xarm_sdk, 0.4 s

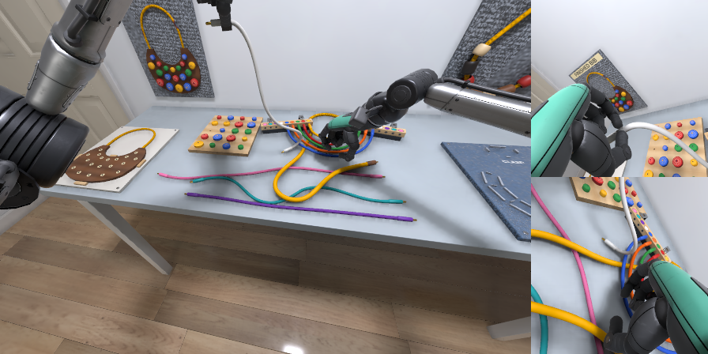R 655 -83 53, 0 0 -100, 72 69 0, 16, tips 17 26 106, 17 69 108, 6 43 75, -10 40 66, -21 39 59. L 640 168 341, 41 20 -89, -80 -40 -46, 0, tips 18 -36 109, 19 -55 108, 7 -45 63, -10 -43 56, -22 -42 51. Base. Head 10 27. Camera 218 16 378, 70 16 -69, 17 -98 -5
right.set_servo_cartesian([655.3, -82.5, 53.2, -179.9, 0.3, 133.6])
right.set_gripper_position(138)
right.move_thumb(17.0, 25.5, 106.3)
right.move_index(17.0, 68.7, 107.9)
right.move_middle(6.5, 43.5, 74.6)
right.move_ring(-9.6, 40.3, 66.1)
right.move_little(-21.1, 39.3, 59.4)
left.set_servo_cartesian([639.8, 168.4, 341.4, -152.6, -0.4, -63.7])
left.set_gripper_position(0)
left.move_thumb(18.4, -36.3, 108.6)
left.move_index(19.0, -55.3, 108.0)
left.move_middle(6.8, -45.0, 63.0)
left.move_ring(-10.3, -43.1, 56.2)
left.move_little(-22.1, -42.0, 51.2)
base.move(0.0, 0.0, 0.0)
head.move(10.2, 27.2)

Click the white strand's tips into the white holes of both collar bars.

right.set_servo_cartesian([655.4, -82.2, 54.4, -179.9, 0.3, 133.6])
right.move_thumb(17.1, 25.3, 106.5)
right.move_index(16.7, 68.7, 107.8)
right.move_middle(6.5, 43.5, 74.7)
right.move_ring(-9.6, 40.4, 65.9)
right.move_little(-21.0, 39.3, 59.4)
left.set_servo_cartesian([609.3, 228.6, 279.4, -157.8, 0.0, -69.3])
left.move_thumb(21.4, -63.7, 86.0)
left.move_index(24.0, -32.0, 89.3)
left.move_middle(6.8, -45.0, 62.9)
left.move_ring(-10.6, -42.4, 56.7)
left.move_little(-21.8, -42.1, 51.3)
head.move(10.3, 27.2)
